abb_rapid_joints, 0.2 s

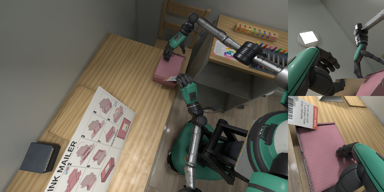R joints 68 32 -34 53 78 -92 -46, 604 -258 888, -25 4 -97, 51 85 -10, 96, tips 15 -12 123, 21 106 124, 4 109 125, -13 107 121, -28 104 102. L joints 36 33 -63 120 128 32 -95, 482 -87 959, 72 -53 -46, -35 29 -89, 29, tips 17 -25 124, 21 -69 125, 4 -70 125, -12 -69 121, -27 -72 109. Torso joints 225. Base. Camera 465 317 1570, 20 -32 -93, -82 -58 2
T_ROB_R: MoveAbsJ [68.5,31.9,-33.6,53.2,78.1,-91.9,-46.3], vmax, fine, tool0;
T_ROB_R: g_MoveTo 96.0;
T_ROB_R: Set_thumb [14.6,-12.0,122.9];
T_ROB_R: Set_index [21.5,105.9,123.9];
T_ROB_R: Set_middle [4.0,108.6,124.7];
T_ROB_R: Set_ring [-12.6,107.1,121.1];
T_ROB_R: Set_little [-27.7,104.4,101.9];
T_ROB_L: MoveAbsJ [36.1,32.8,-63.3,120.1,128.2,32.0,-95.2], vmax, fine, tool0;
T_ROB_L: g_MoveTo 29.0;
T_ROB_L: Set_thumb [16.9,-25.1,124.1];
T_ROB_L: Set_index [20.9,-68.8,124.9];
T_ROB_L: Set_middle [3.6,-69.5,125.2];
T_ROB_L: Set_ring [-12.5,-69.3,121.1];
T_ROB_L: Set_little [-27.3,-71.7,109.4];
Set_torso [224.8];
Set_base [0.0,0.0,0.0];

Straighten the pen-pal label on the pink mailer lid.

T_ROB_R: MoveAbsJ [68.9,31.4,-34.4,51.7,77.1,-92.0,-46.3], vmax, fine, tool0;
T_ROB_R: Set_thumb [14.6,-12.0,123.5];
T_ROB_R: Set_index [21.4,106.2,124.7];
T_ROB_R: Set_middle [1.0,103.5,125.9];
T_ROB_R: Set_ring [-13.2,108.0,121.1];
T_ROB_R: Set_little [-27.6,104.5,101.9];
T_ROB_L: MoveAbsJ [35.3,33.2,-63.5,122.6,130.0,36.6,-97.6], vmax, fine, tool0;
T_ROB_L: g_MoveTo 29.7;
T_ROB_L: Set_thumb [16.6,-24.3,123.6];
T_ROB_L: Set_index [20.8,-68.8,124.8];
T_ROB_L: Set_middle [3.6,-69.4,125.2];
T_ROB_L: Set_ring [-12.5,-69.4,121.0];
T_ROB_L: Set_little [-27.2,-71.9,109.4];
Set_base [0.1,-0.1,0.0];
